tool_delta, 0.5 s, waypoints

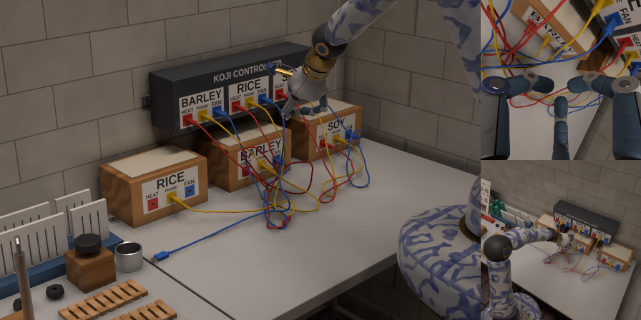R 121 527 1570, -23 79 57, 65 -30 69, 20, tips 0 -18 133, 15 9 132, -16 9 133. Base. Camera 1548, -1 38 92, 100 1 0

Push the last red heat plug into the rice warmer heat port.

R435396473472477550501t500500500i500500500m500500500 B500500500
